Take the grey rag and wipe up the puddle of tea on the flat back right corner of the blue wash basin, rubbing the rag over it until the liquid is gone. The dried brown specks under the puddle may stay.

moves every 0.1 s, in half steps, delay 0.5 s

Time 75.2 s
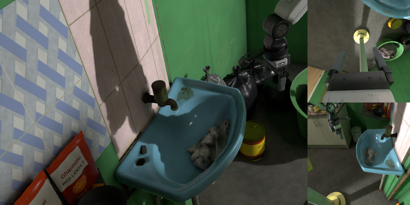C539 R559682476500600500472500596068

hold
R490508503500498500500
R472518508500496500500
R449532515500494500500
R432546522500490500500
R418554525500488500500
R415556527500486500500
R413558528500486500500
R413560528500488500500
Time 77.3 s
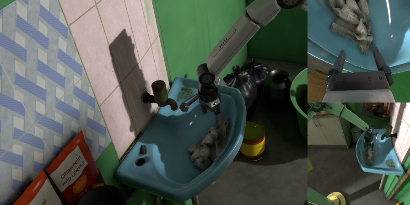C539 R507728493501600500445500584068

R498546501
R500542500
R500528500
R500512500
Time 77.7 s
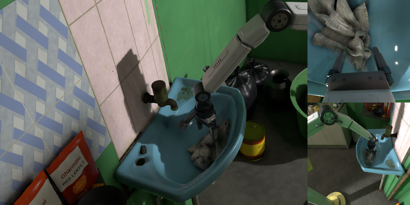C539 R502747494500600500438500578068

hold
hold
R502502499500500500460
R502502499501500502460
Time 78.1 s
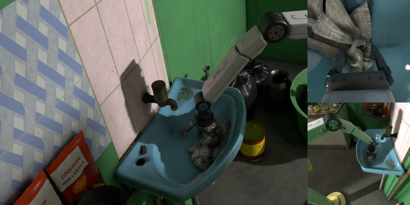C539 R502756495501600500437501578068

R502502499501500502490
R500500500500500500490
R500502500500500500490
R500502500500500500490
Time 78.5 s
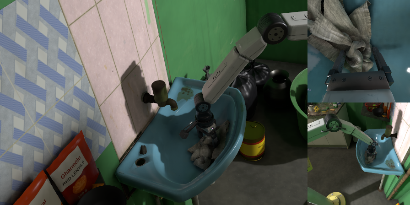C539 R502757495500600500437501578068

R501500502500500500490
R500500500500500500490
R500500500500500500490
R500500500500500500490
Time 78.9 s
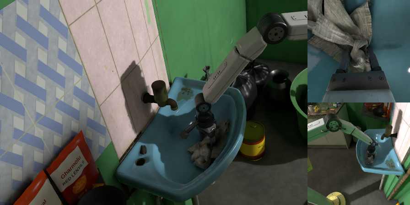C539 R502757494500600500437500578033

R500502500500500500492
R500502500500500500493
hold
hold
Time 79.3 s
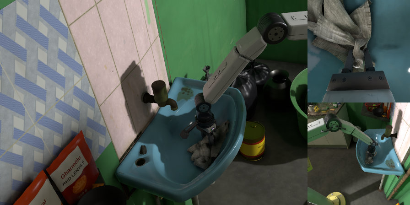C539 R502757494500600500437500578017

hold
hold
hold
hold
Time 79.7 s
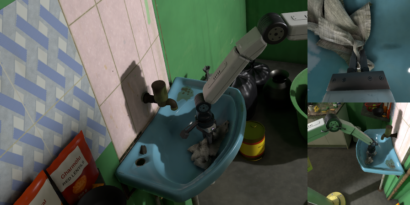C539 R502757494500600500437500578007

hold
hold
hold
hold
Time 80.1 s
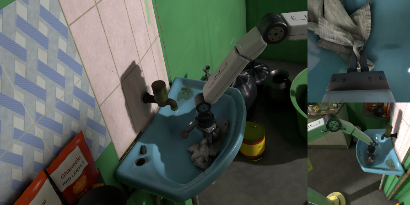C539 R502757494500600500437500578007

hold
hold
hold
hold
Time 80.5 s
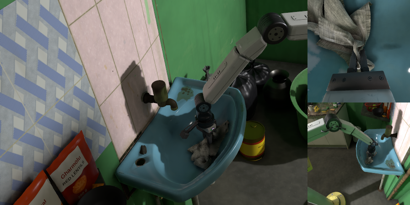C539 R502757494500600500437500578007

hold
hold
hold
hold
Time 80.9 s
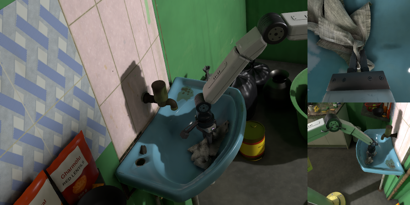C539 R502757494500600500437500578007

hold
hold
hold
hold
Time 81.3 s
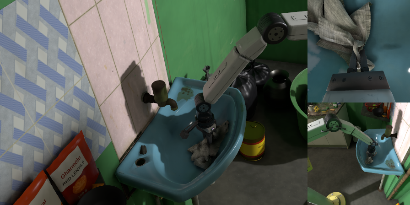C539 R502757494500600500437500578007

hold
hold
hold
hold
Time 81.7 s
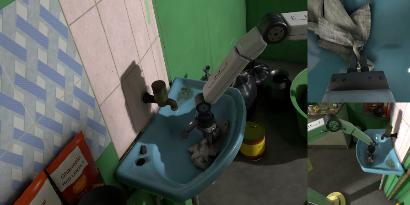C539 R502757494500600500437500578007

hold
hold
hold
hold
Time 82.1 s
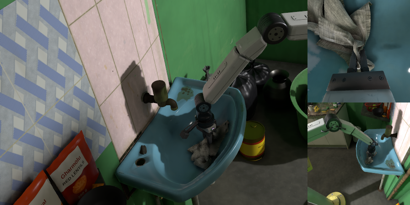C539 R502757494500600500437500578007

hold
hold
hold
hold
